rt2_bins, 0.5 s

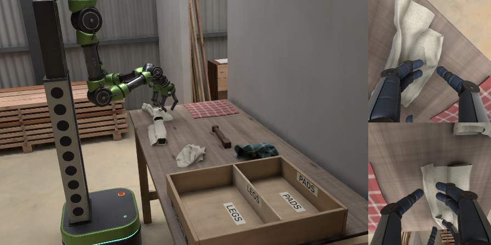R 480 -85 64, 0 5 -100, -100 0 0, 24, tips 0 -21 145, 12 20 147, -12 19 146. L 459 64 48, 0 0 -100, 85 52 0, 27, tips 0 23 145, 12 -21 147, -12 -21 146. Base. Camera 104 -1969 685, 23 91 -35, 97 -26 -4

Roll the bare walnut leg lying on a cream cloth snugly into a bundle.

0 129 125 128 128 128 128 208 128 128 128 128 128 128 128 128 128 127 125 108 127 129 151 201 128 128 128 128 128 128 128 128 128 128 128 128
